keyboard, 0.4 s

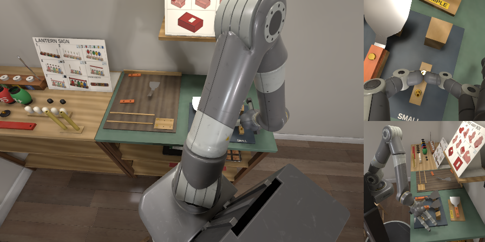R 317 725 489, -6 86 51, 98 -5 19, 0, tips 0 -15 158, 30 111 168, 0 9 160, -30 111 168. Base. Head -40 56. Camera 771, 0 83 56, 100 0 0

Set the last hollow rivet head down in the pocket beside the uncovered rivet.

> z5 thumb 0 -6 2 middle 0 5 1
